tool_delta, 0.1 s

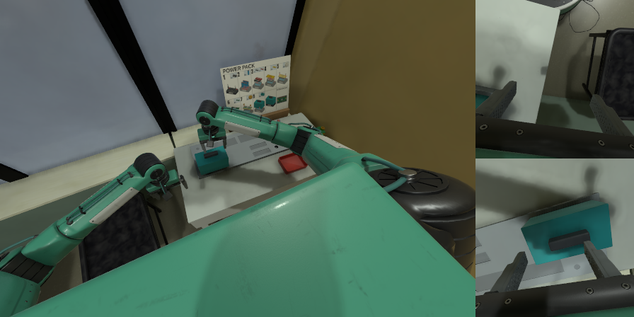R -107 596 455, 0 100 1, -97 0 -26, 84. L -282 650 260, 0 100 0, -91 0 -41, 110. Base. Camera 1494, 0 83 55, 100 0 0

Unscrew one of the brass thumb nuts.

R498440480500500526500 L500499500 B500500500
